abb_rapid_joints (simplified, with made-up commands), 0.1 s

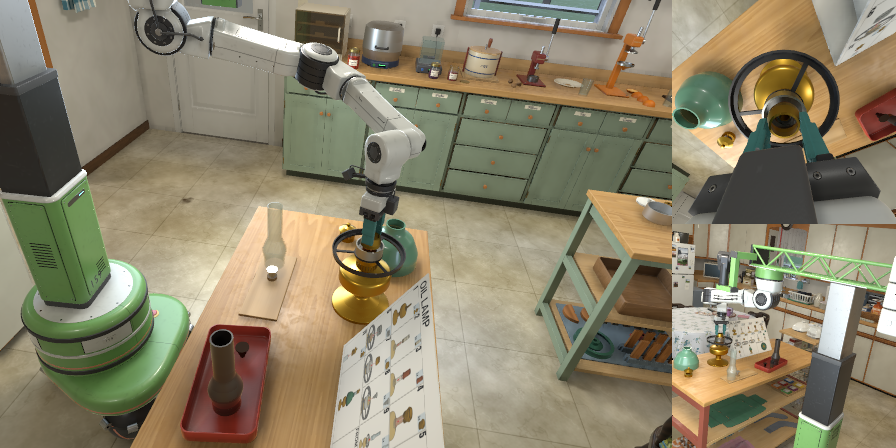R joints -11 81 103 61 -88 -75 -27, 876 -229 232, 0 0 -100, -40 -92 0, 43. Torso joints 608. Base. Camera 782 -1098 840, 0 83 -56, 99 6 9
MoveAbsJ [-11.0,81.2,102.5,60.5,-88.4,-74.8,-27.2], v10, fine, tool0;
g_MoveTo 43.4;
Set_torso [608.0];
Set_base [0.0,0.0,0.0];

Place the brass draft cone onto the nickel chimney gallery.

MoveAbsJ [-10.9,80.8,102.5,60.1,-88.2,-74.6,-27.0], v20, fine, tool0;
g_MoveTo 35.5;
Set_base [0.2,0.0,0.0];
